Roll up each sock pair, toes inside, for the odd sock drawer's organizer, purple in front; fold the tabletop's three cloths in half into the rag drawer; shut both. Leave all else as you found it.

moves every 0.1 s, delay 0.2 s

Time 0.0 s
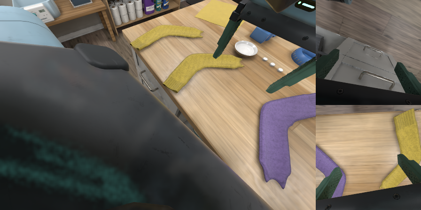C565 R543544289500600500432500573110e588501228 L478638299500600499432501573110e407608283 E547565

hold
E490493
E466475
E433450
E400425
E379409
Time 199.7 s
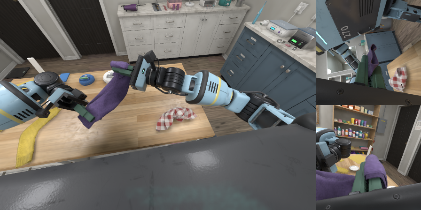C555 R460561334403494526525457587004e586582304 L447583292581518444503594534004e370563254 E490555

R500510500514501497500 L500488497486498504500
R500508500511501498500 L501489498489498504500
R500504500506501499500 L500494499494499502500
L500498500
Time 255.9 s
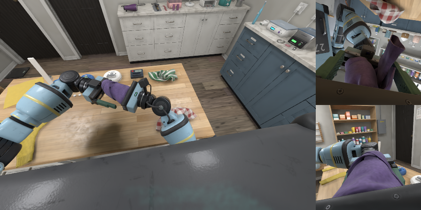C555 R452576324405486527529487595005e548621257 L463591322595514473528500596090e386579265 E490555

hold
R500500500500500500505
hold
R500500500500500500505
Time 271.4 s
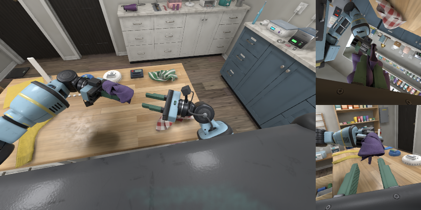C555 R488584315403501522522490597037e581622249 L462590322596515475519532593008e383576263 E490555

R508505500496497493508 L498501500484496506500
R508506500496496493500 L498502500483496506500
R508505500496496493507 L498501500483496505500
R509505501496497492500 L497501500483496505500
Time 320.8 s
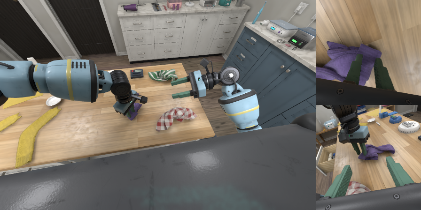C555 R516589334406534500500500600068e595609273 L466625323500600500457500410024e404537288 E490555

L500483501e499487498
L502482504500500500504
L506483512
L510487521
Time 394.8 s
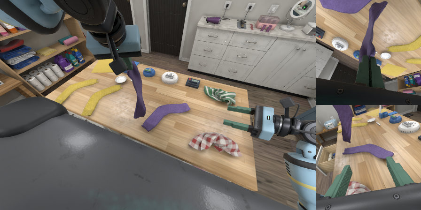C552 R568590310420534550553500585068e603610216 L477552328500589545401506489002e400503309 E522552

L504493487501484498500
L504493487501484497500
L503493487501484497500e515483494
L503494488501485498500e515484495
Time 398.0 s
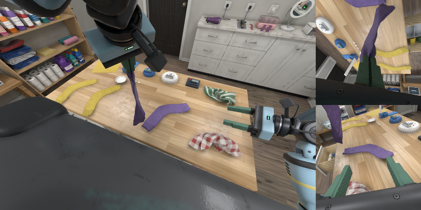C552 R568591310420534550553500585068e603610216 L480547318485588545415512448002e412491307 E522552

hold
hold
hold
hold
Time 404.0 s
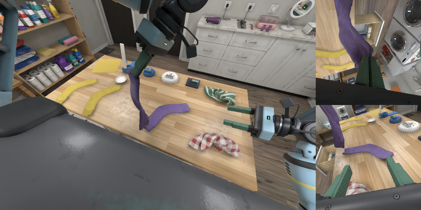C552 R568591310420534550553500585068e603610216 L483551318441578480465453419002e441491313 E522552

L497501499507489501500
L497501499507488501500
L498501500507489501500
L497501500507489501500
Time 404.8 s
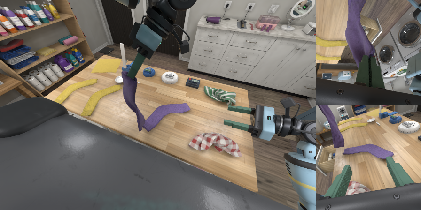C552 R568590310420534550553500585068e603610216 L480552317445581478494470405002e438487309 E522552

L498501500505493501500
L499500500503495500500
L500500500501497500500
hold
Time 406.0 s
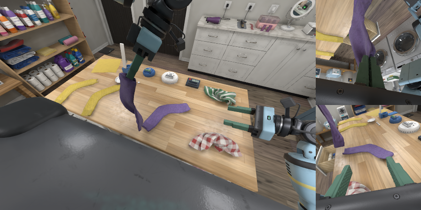C552 R568590310420534550553500585068e603610216 L480552317447582477508478403002e437485308 E522552

hold
hold
hold
hold
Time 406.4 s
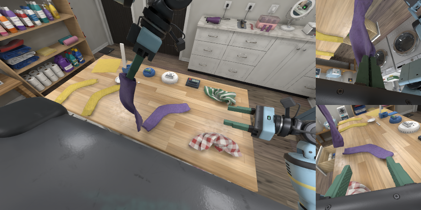C552 R568590310420534550553500585068e603610216 L480552317447582477508478403002e437485308 E522552

hold
hold
L498502499
L497504499
L495507499
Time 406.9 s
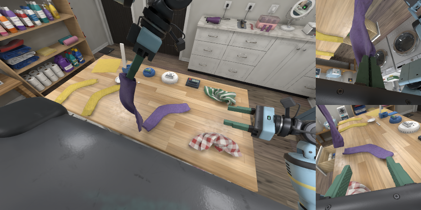C552 R568590310420534550553500585068e603610216 L479552316447582477508478403002e437485308 E522552

L493509499
L492511498
L493511498
L496511500
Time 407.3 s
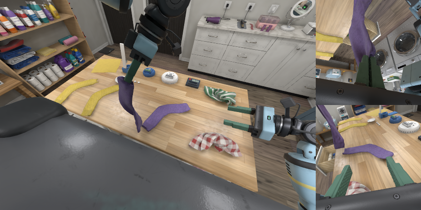C552 R568590310420534550553500585068e603610216 L477556316447582477508478403002e434486309 E522552

L501510502
L505510503
L508509504500501498500
L510509506500502495500e505503503
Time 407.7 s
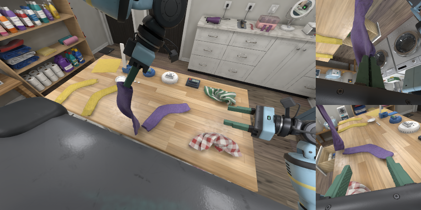C552 R568590310420534550553500585068e603610216 L476561316447582477508478403002e435488310 E522552

L511509507500502493500
L512509507499503491500
L513510508499504488500
L512509509499504488500
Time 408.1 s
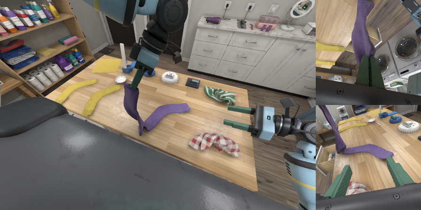C552 R568590310420534550553500585068e603610216 L481565319453586478503477403002e436489312 E522552

L512510509499505490500
L512511510499507492500
L512512511500509495500
L511512512500510497500
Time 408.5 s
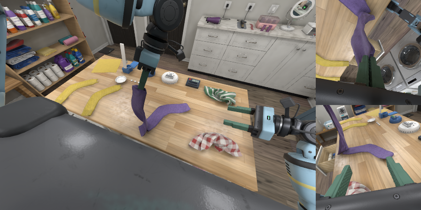C552 R568590310420534550553500585068e603610216 L486569323466592480492476403002e434493314 E522552

L511512512500511497500
L510513512500511497500
L510513512499510497500
L510513511499511498500
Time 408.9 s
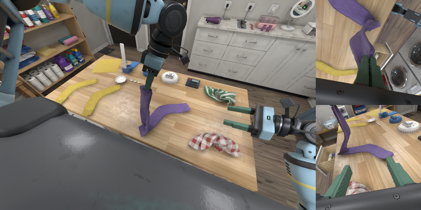C552 R568590310420534550553500585068e603610216 L491575328468594485474476406002e437499318 E522552

L510513511499512498500
L510513511499512497500e508508504
L510513512498512496500e509508504
L510513511498513497500e508512506
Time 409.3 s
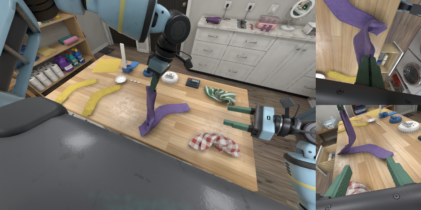C552 R568590310420534550553500585068e603610216 L495580333469594488460475412002e441502320 E522552

L511513512498513497500e508511506
L510515511498513497500
L510514511498513496500
L510512510498513496500
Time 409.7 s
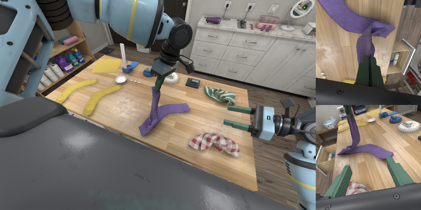C552 R568591310420534550553500585068e603610216 L500587338472595490441475424002e445508323 E522552

L509512510498512497500
L507509507499509498500
L504506505500505499500
L502502502500502499500
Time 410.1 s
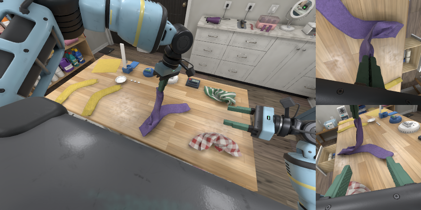C552 R568590310420534550553500585068e603610216 L504592342475596492427476436002e448513325 E522552

hold
hold
hold
hold
hold
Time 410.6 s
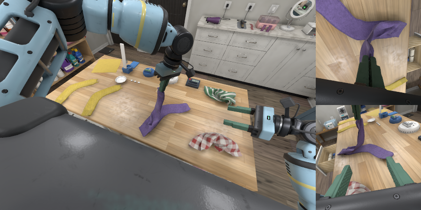C552 R568590310420534550553500585068e603610216 L504592343475597493426476437002e448514325 E522552

hold
L501500502
L503501504
L505502506500499500500
L507502509501498499500
L508502511501497499500
L509502512501497499500
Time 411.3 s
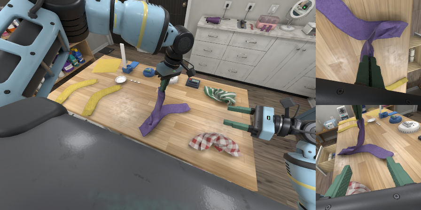C552 R568590310420534550553500585068e603610216 L506593345475597492427476436002e450515325 E522552

L509503512501497499500
L510502512502498499500
L509502512502498499500
L509503511501497498500e511503499
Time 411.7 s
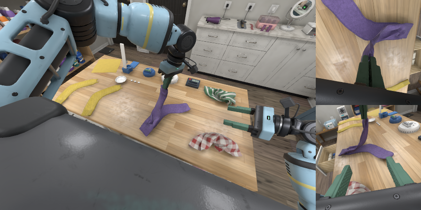C552 R568590310420534550553500585068e603610216 L510594350477597493429478433002e454518325 E522552

L509503511501497498500
L509502512501497499500
L509502511501498499500
L508502510501498499500
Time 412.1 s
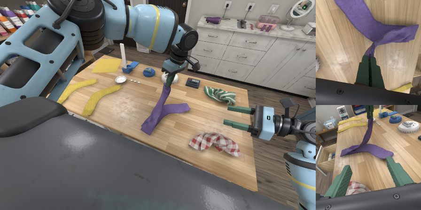C552 R568590310420534550553500585068e603610216 L514595355479598494432481429002e459520325 E522552

L506502508501498499500
L503501505
hold
L500500501
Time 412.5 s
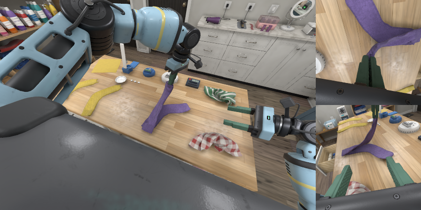C552 R568590310420534550553500585068e603610216 L517596359481598494434482427002e462523325 E522552

hold
hold
hold
hold
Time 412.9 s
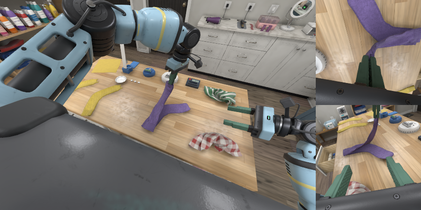C552 R568590310420534550553500585068e603610216 L517596359481598494434483427002e462523325 E522552

L501503498500502500500
L501506497499505499500
L501511494497510498500
L501514493496513497500
L502516492496515496500
L504517492497515496500
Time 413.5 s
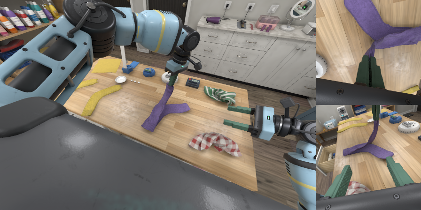C552 R568590310420534550553500585068e603610216 L517598358482598494428482433002e462524325 E522552

L507517492498514497500
L510516493499512498500
L512515495500511499500e511507498
L513514496500510499500e513507497
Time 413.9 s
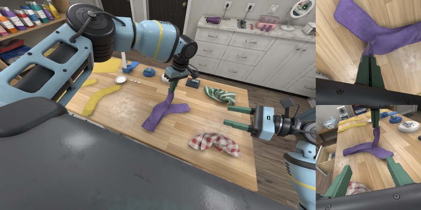C552 R568590310420534550553500585068e603610216 L520607354485599493413484453002e461529327 E522552

L513515496500509499500e513509497
L513515496501509499500
L513515496501509499500
L514514496501508498500
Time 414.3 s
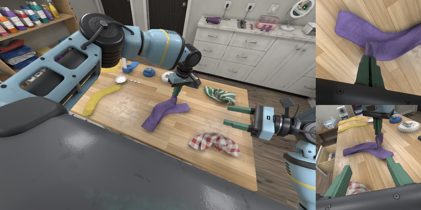C552 R568591310420534550553500585068e603610216 L525613352486599495407485466002e467533325 E522552

L514513498501506497500
L514513499501504496500
L513513500501503496500
L514513500501503496500
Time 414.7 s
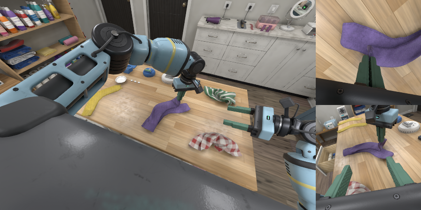C552 R568591310420534550553500585068e603610216 L531619351489599498404488476002e471538324 E522552

L514512500501502496500
L513512500501502496500
L513512500501502496500
L512511500501502496500
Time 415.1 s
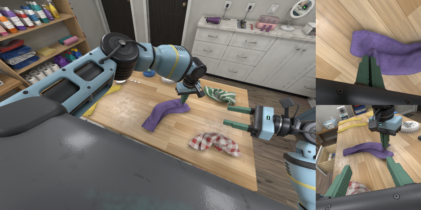C552 R568591310420534550553500585068e603610216 L537625351494600499402494480002e474543323 E522552

L509509500501502497500
L506506500500501498500
hold
L501500500500500499500
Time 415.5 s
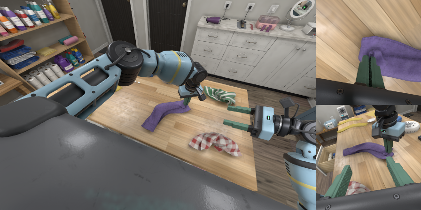C552 R568591310420534550553500585068e603610216 L542629351499600500402499483002e476546322 E522552

hold
hold
hold
L501500498
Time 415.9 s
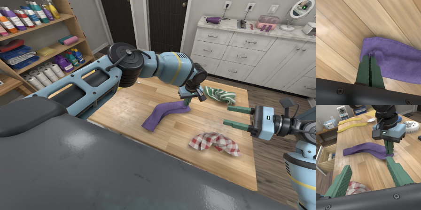C552 R568591310420534550553500585068e603610216 L542630351500600500402500483002e476546322 E522552

L501499496
L502498493500499500500
L503497491e502492500
L503498491
L503499492
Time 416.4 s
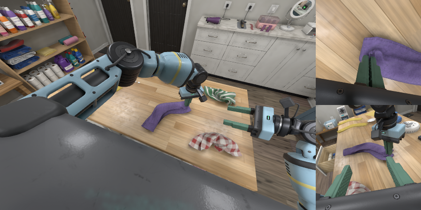C552 R568591310420534550553500585068e603610216 L543629349500600500402500482002e475545322 E522552

L502500496500499500500
L501501498500499500510
L500502500500500500509
L500501501500500500514
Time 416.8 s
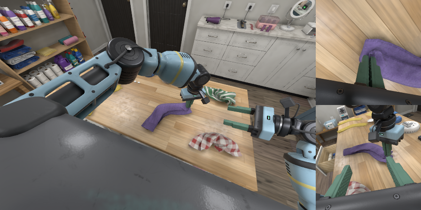C552 R568590310420534550553500585068e603610216 L544628346500600500402500481003e476543322 E522552

L500500502
L501499502500500500519
hold
L500499501
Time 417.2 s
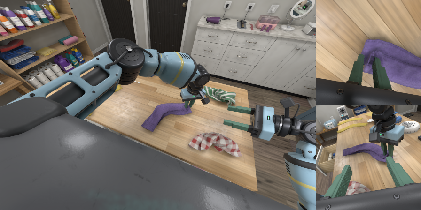C552 R568590310420534550553500585068e603610216 L544629346500600500402500481030e477544322 E522552

hold
hold
hold
hold
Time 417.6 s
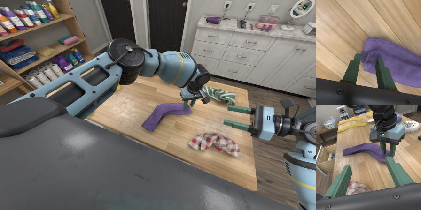C552 R568590310420534550553500585068e603610216 L544628347500600500402500481030e477544322 E522552

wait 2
L500502501500502500500
L501504502500504500500
L501506502500504500500
L500508503500504500500
L500509502500503500500
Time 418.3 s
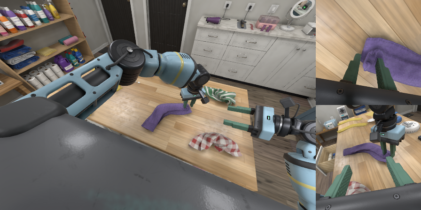C552 R568590310420534550553500585068e603610216 L544629347500600500401500483030e477545322 E522552

L500508501
L500506501
L500504501
L500503500
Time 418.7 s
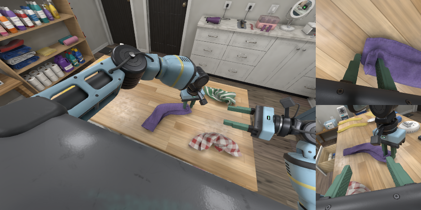C552 R568590310420534550553500585068e603610216 L544633348500600500401500487030e478548321 E522552

L500503500500500500493
L500503499
L500503499500500500488
L500503498
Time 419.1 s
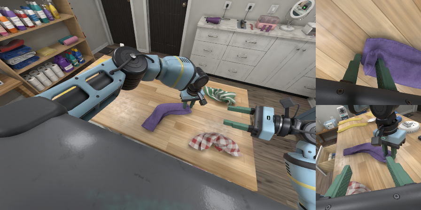C552 R568590310420534550553500585068e603610216 L544633348500600500401500487028e478548321 E522552

L501503498500500500492
L501503498
L500503498
L500503497
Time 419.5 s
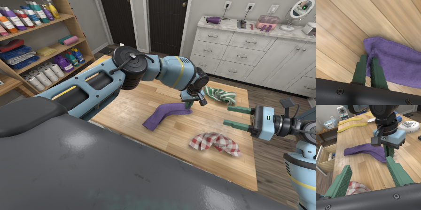C552 R568591310420534550553500585068e603610216 L544633348500600500401500487008e478548321 E522552

hold
L500503498500501500495
hold
L500503499499500500500
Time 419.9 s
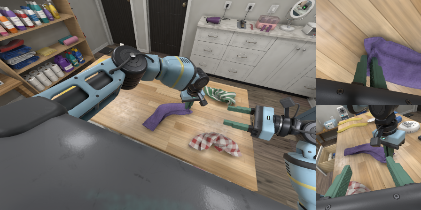C552 R568590310420534550553500585068e603610216 L544633347500600501401500487005e478548321 E522552

hold
hold
L500501499500500498500
L500500499501500496500
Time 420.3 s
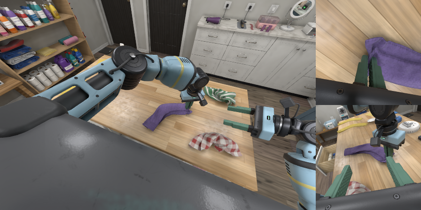C552 R568590310420534550553500585068e603610216 L544633347500600500401500488005e478548321 E522552

L499497500501500492500
L498494500501500489500
L497491501501500488500
L497491500501500487500e472489510
